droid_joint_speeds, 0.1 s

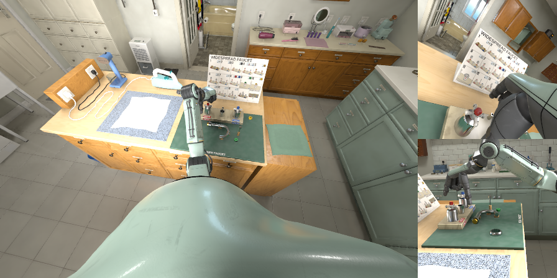R joints 3 33 91 -30 -84 33, 772 -127 149, 15 -14 -98, 70 -68 20, 81, tips 20 -13 148, 20 123 149, 7 52 90, -13 49 80. Torso joints 654. Camera 100 -13 762, 55 -10 -83, -18 -98 0

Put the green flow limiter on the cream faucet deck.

[0.02, 0.03, 0.03, -0.06, -0.16, 0.09, 0.35, -0.001, 0.041, 0.004, 0.001, -0.029, 0.008, 0.000, 0.000, 0.000, 0.000, 0.000, 0.000, 0.000]
